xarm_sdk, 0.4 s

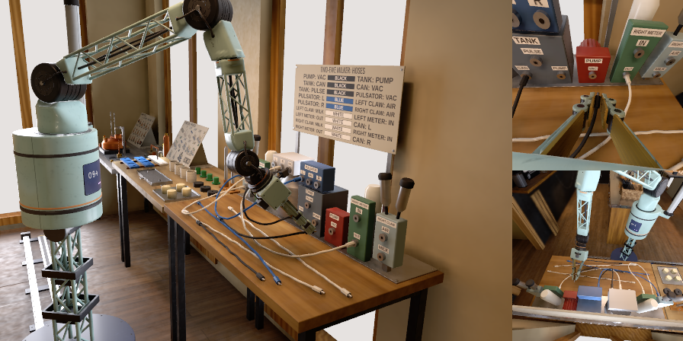R 951 -68 100, 63 30 -71, 44 -90 1, 13. Base. Camera 947 -1480 639, -12 96 -24, 99 13 2
arm.set_servo_cartesian([951.3, -68.2, 99.6, 179.1, -44.6, 26.9])
arm.set_gripper_position(65)
base.move(0.0, 0.0, 0.0)

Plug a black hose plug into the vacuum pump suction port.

arm.set_servo_cartesian([981.0, -49.5, 84.6, 179.9, -44.9, 37.5])
arm.set_gripper_position(0)
